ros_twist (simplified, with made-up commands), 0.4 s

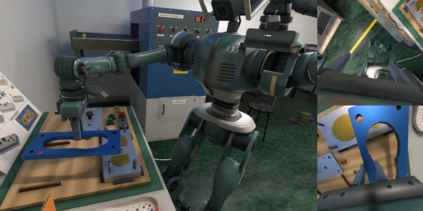R 591 -167 117, 0 0 -100, 56 83 0, 27. L 215 192 334, 0 0 -100, 0 -100 0, 110. Base. Camera 772 347 444, -66 -63 -40, -71 70 6

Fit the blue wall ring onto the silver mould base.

right_twist: {linear: {x: -0.029, y: 0.018, z: 0.011}, angular: {x: 0.00, y: 0.01, z: 0.88}}
right_gripper: {position: 0.000}
left_twist: {linear: {x: 0.000, y: 0.000, z: 0.000}, angular: {x: 0.00, y: 0.00, z: 0.00}}
left_gripper: {position: 0.110}
cmd_vel: {linear: {x: 0.000, y: 0.000}, angular: {z: 0.000}}
